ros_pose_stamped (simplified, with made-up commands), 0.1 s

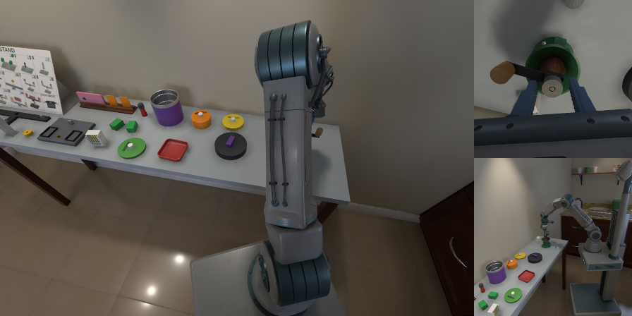R 520 -267 951, 1 -1 -100, 6 100 0, 46. Base. Head -15 51. Camera -3 130 1515, 61 -16 -78, -26 -97 0
pose: {position: {x: 0.5195, y: -0.2670, z: 0.9506}, orientation: {x: 0.031, y: 1.000, z: -0.003, w: 0.005}}
gripper: {position: 0.0462}
base: {forward: 0.0000, left: 0.0000, turn_left: 0.000}
head: {pan: -0.261, tilt: 0.889}

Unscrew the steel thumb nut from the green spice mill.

pose: {position: {x: 0.5196, y: -0.2671, z: 0.9505}, orientation: {x: 0.031, y: 1.000, z: -0.003, w: 0.005}}
gripper: {position: 0.0000}
head: {pan: -0.260, tilt: 0.887}
